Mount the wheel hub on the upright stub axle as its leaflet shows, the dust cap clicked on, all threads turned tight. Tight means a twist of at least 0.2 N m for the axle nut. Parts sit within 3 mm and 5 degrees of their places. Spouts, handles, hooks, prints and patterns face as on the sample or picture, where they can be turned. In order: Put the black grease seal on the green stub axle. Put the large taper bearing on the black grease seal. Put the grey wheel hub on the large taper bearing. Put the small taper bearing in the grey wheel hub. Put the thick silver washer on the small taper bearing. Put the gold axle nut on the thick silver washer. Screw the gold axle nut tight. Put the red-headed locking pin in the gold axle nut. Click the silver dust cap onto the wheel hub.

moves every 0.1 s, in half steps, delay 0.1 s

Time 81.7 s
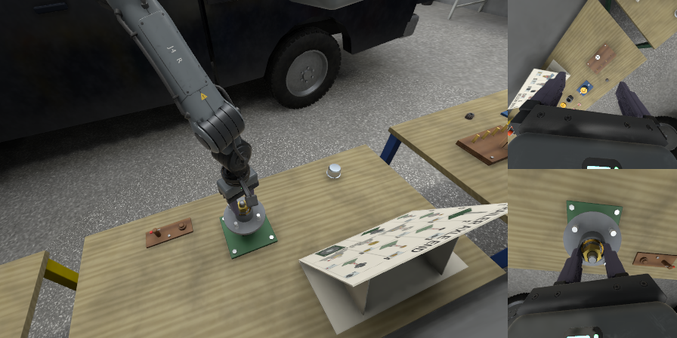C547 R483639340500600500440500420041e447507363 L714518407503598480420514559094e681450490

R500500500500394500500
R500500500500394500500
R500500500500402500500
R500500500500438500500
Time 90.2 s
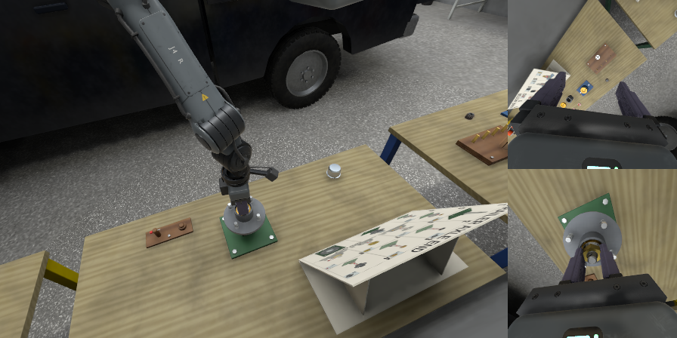C547 R483639340500600500515500401028e448507362 L714518407503598480420514559094e681450490

hold
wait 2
R500500500500546500500
R500500500500590500500
R500500500500604500500
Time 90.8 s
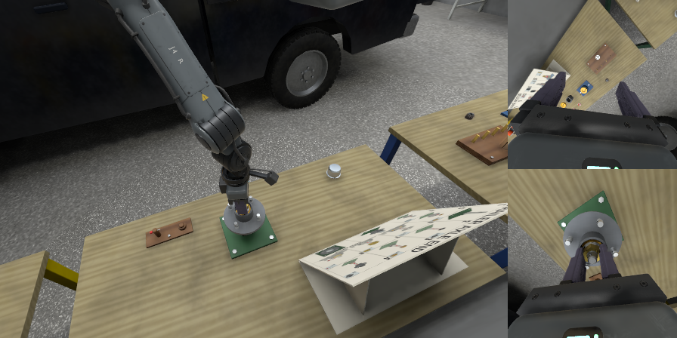C547 R483639340500600500482500402028e448507362 L714518407503598480420514559094e681450490

R500500500500606500500
R500500500500606500500
R500500500500606500500
R500500500500604500500
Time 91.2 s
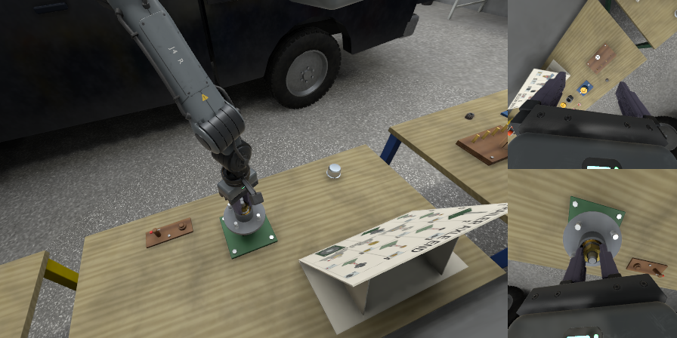C547 R483639340500600500416500445028e448507362 L714518407503598480420514559094e681450490

R500500500500606500500
R500500500500606500500
R500500500500606500500
R500500500500606500500
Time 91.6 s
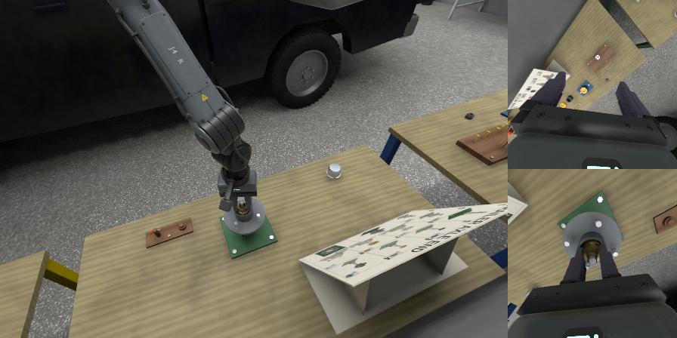C547 R483639340500600500403500522028e448507362 L714518407503598480420514559094e681450490

R500500500500606500500
R500500500500606500500
R502500499500606500500
R502500499500604500500
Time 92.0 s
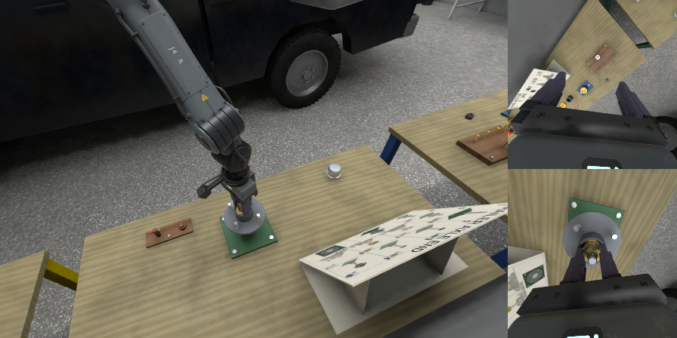C547 R483639340500600500449500586028e448507362 L714518407503598480420514559094e681450490

R502500499500604500500
R502500499500606500500
R502500499500606500500
R502500499500606500500
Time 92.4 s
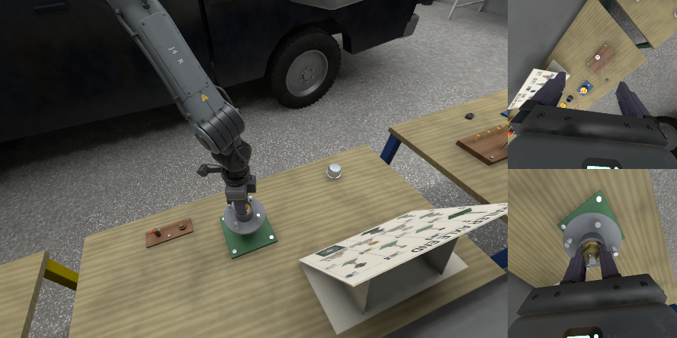C547 R483639340500600500526500597028e448507362 L714518407503598480420514559094e681450490

R502500499500606500500
R502500499500606500500
R502500499500606500500
R502500499500606500500
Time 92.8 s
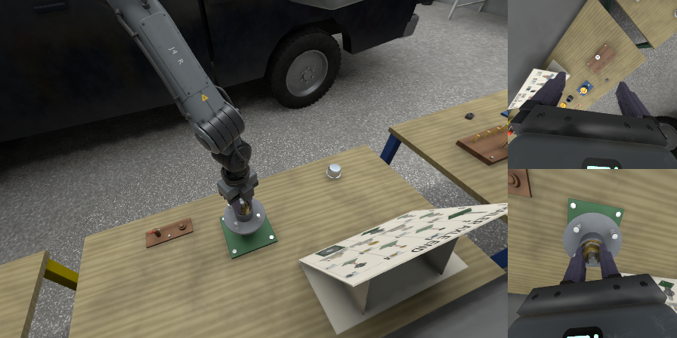C547 R483639340500600500588500548028e448507362 L714518407503598480420514559094e681450490

R502500499500606500500
R502500499500606500500
R502500499500598500513
R502500499500560500500
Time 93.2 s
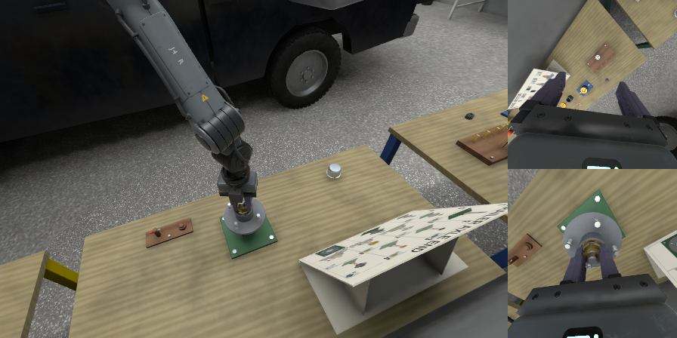C547 R483639340500600500596500472028e448507362 L714518407503598480420514559094e681450490

R500500500500520500500
hold
hold
hold
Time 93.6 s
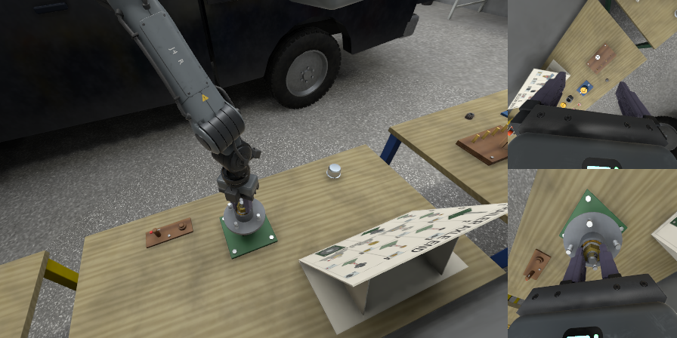C547 R483639340500600500593500464028e448507362 L714518407503598480420514559094e681450490

hold
hold
hold
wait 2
R499500498500456500500
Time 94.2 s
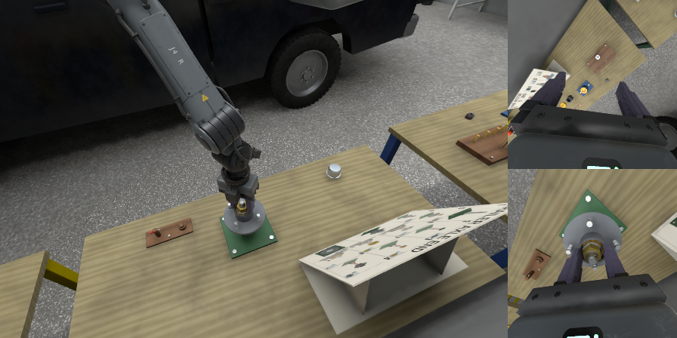C547 R483639340500600500593500464041e448507362 L714518407503598480420514559094e681450490

R499500498500412500500
R500500500500396500500
R502500499498394501500
R500500500498394501500
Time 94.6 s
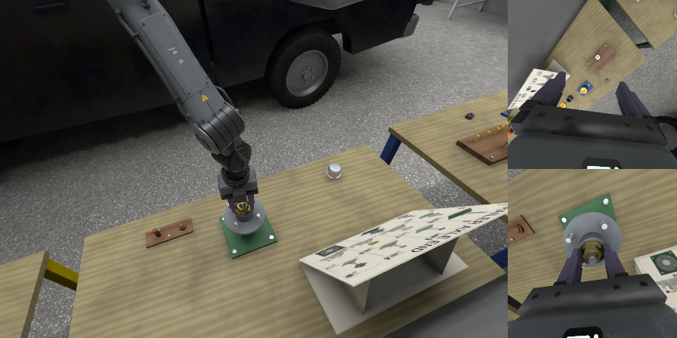C547 R483639339500600500593500535041e448507362 L714518407503598480420514559094e681450490

R500500500500394500500
R500500500500394500500
R500500500500394500500
R500498500501394502500
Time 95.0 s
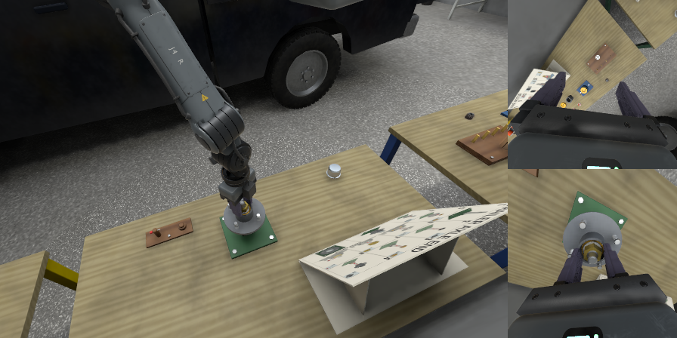C547 R483639340500600500539500592041e448507362 L714518407503598480420514559094e681450490

R500500500501396502500
R501500502500396500500
R501500502500394500500
R499500498500394500500
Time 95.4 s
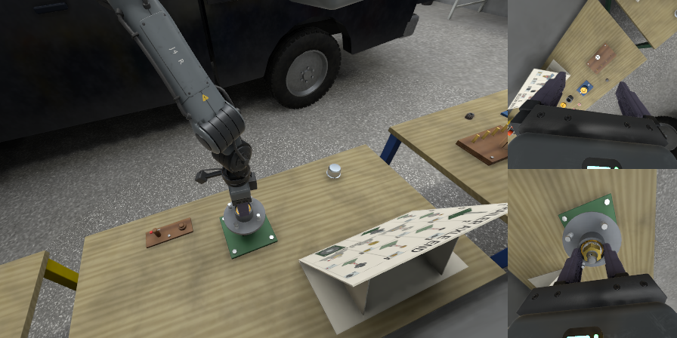C547 R483639340500600500461500592041e448507362 L714518407503598480420514559094e681450490

R499500498500394500500
R500500500500394500500
R500500500500394500500
R500500500500394500500
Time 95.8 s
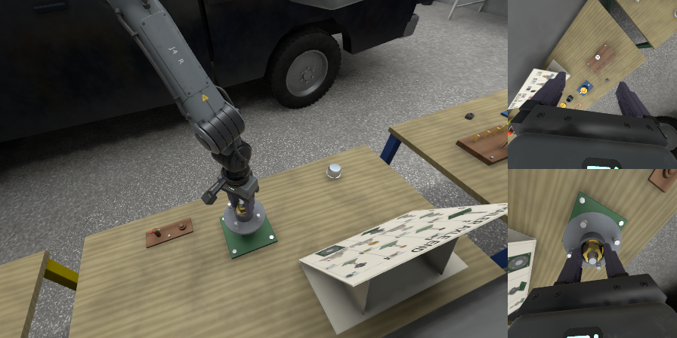C547 R483639340500600500406500535041e448507362 L714518407503598480420514559094e681450490

R500500500498394501500
R500500500498396501500
R500500500500394500500
R500500500500394500500
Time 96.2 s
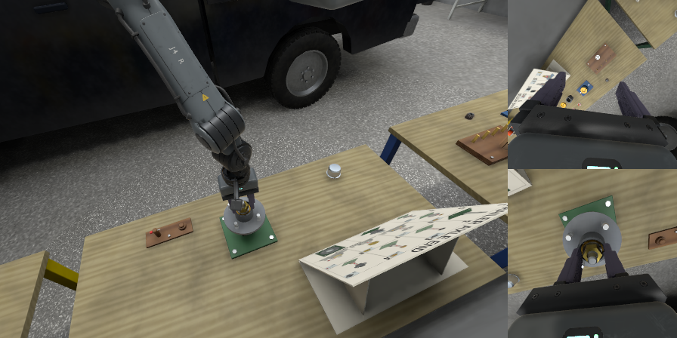C547 R483639339500600500410500457041e448507362 L714518407503598480420514559094e681450490

R500500500500394500500
R500500500500394500500
R500500500500394500500
R500500500501396502500
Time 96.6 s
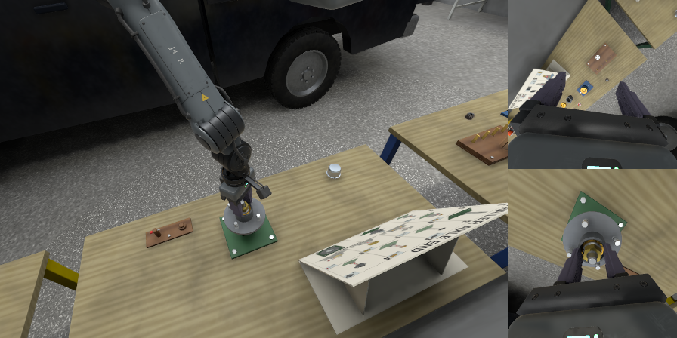C547 R483639339500600500469500405041e448506362 L714518407503598480420514559094e681450490

R500500500501402502500
R500500500500438500500
R500500500
hold
